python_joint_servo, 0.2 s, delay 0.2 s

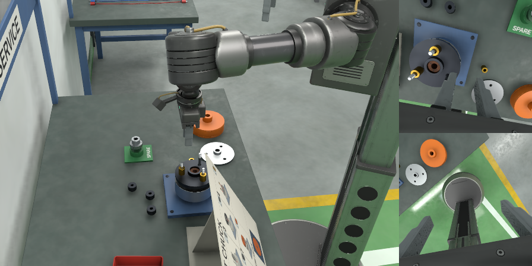R joints 116 14 -71 143 -83 35 -135, 300 -102 410, 0 0 -100, 0 -100 0, 110. L joints 96 44 -116 121 -69 -7 10, 431 296 165, 0 0 -100, 43 -90 0, 30. Torso joints 890. Base. Camera 130 1256 957, 21 -76 -61, -96 -29 3
right.servo_j([2.020, 0.247, -1.239, 2.491, -1.451, 0.605, -2.356])
right.gripper.move(0.110)
left.servo_j([1.681, 0.769, -2.016, 2.112, -1.210, -0.121, 0.178])
left.gripper.move(0.030)
torso.move(0.890)
base.move(0.000, 0.000, 0.000)

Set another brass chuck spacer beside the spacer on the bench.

right.servo_j([2.018, 0.251, -1.240, 2.494, -1.452, 0.603, -2.358])
left.servo_j([1.682, 0.933, -2.059, 2.066, -1.189, -0.126, -0.033])
